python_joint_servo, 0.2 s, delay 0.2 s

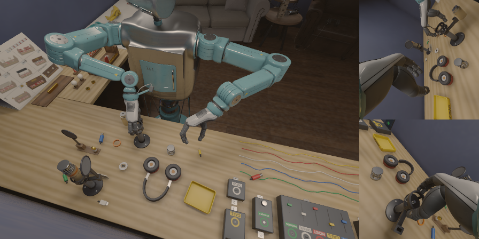R joints 114 17 -112 121 55 -72 103, 441 -8 152, 0 -1 -100, 98 20 0, 64, tips 15 7 124, 21 86 125, 4 86 125. L joints 96 80 -84 123 89 -42 -25, 487 268 231, 39 2 -92, -44 88 -17, 42, tips 15 -18 125, 21 -75 126, 4 -76 125. Torso joints 284. Base. Camera 834 302 823, -58 -15 -80, -26 97 0
right.servo_j([1.986, 0.292, -1.956, 2.111, 0.964, -1.257, 1.800])
right.gripper.move(0.064)
right.move_thumb(0.015, 0.007, 0.124)
right.move_index(0.021, 0.086, 0.125)
right.move_middle(0.004, 0.086, 0.125)
left.servo_j([1.679, 1.389, -1.474, 2.144, 1.561, -0.742, -0.434])
left.gripper.move(0.042)
left.move_thumb(0.015, -0.018, 0.125)
left.move_index(0.021, -0.075, 0.126)
left.move_middle(0.004, -0.076, 0.125)
torso.move(0.284)
base.move(0.000, 0.000, 0.000)

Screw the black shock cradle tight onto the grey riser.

right.servo_j([2.075, 0.453, -2.090, 2.067, 1.130, -0.635, 0.954])
right.move_index(0.021, 0.087, 0.125)
left.servo_j([1.697, 1.390, -1.487, 2.144, 1.566, -0.743, -0.434])
left.move_middle(0.005, -0.076, 0.125)
torso.move(0.283)
